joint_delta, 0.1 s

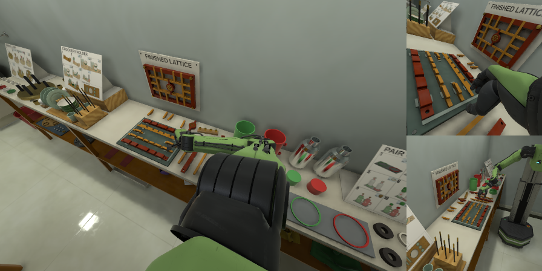R joints -18 51 101 -53 85, 437 -497 90, 28 -7 -96, 59 -77 23, 35, tips 15 22 125, 24 72 126, 6 72 126, -10 40 66. Torso joints 770. Base. Head -65 48. Camera 83 -72 744, 28 -61 -74, -91 -42 0

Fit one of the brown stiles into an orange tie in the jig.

R409559507628481499t500500500i500500500m500500500r500500500 E501500
